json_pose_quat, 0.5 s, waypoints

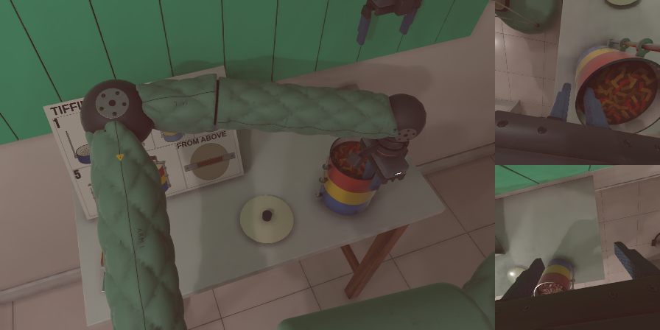R 731 -450 316, 0 0 -100, 0 -100 0, 110. L 443 -293 162, 1 -1 -100, 100 -7 1, 22. Camera 67 155 918, 55 -21 -81, -35 -94 1
{"right": {"position": [0.731, -0.450, 0.316], "rotation": [0.001, -1.000, 0.000, 0.001], "gripper": 0.110}, "left": {"position": [0.443, -0.293, 0.162], "rotation": [0.007, 0.732, 0.681, 0.000], "gripper": 0.022}}

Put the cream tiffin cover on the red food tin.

{"right": {"rotation": [0.000, -1.000, 0.000, 0.001]}, "left": {"position": [0.443, -0.292, 0.174]}}
